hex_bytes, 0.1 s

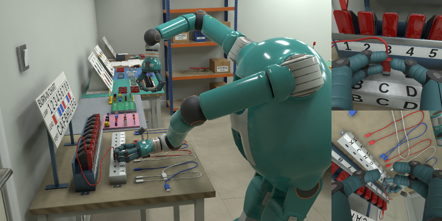R -81 347 1447, -8 98 -16, 92 1 -39, 19, tips 0 -18 129, 12 17 131, -12 18 131. L -215 522 1194, -97 10 -23, -23 1 97, 7, tips 0 13 131, 12 -8 133, -12 -13 132. Base. Camera 587, -1 29 96, 100 4 0

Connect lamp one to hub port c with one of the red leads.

801803804800800800D998008008008008008008008008007FB800800800800800FFF800800800800800800800800800800800800
